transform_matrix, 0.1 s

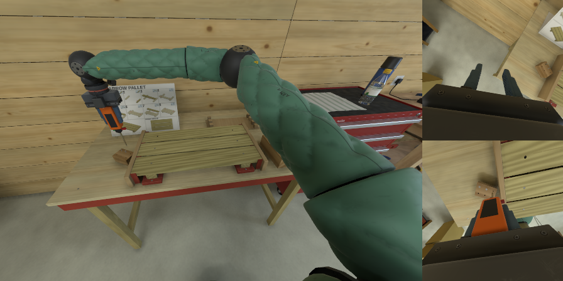R 719 322 235, -2 -1 -100, 4 -100 0, 42. L 499 662 302, 51 18 -84, 34 -94 0, 46. Base. Head -9 39. Camera 144 -4 552, 76 -12 -63, -16 -99 1
right matrix: 0.999 0.038 -0.018 0.719 0.038 -0.999 -0.005 0.322 -0.018 0.005 -1.000 0.235; gripper: 0.042
left matrix: 0.791 0.336 0.511 0.499 0.282 -0.942 0.182 0.662 0.542 0.000 -0.840 0.302; gripper: 0.046
base: 0.000 0.000 0.000
head: -0.156 0.681

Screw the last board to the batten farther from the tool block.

right matrix: 0.999 0.037 -0.012 0.723 0.037 -0.999 -0.002 0.340 -0.013 0.001 -1.000 0.231; gripper: 0.032
left matrix: 0.791 0.335 0.511 0.499 0.282 -0.942 0.182 0.661 0.543 0.000 -0.840 0.302
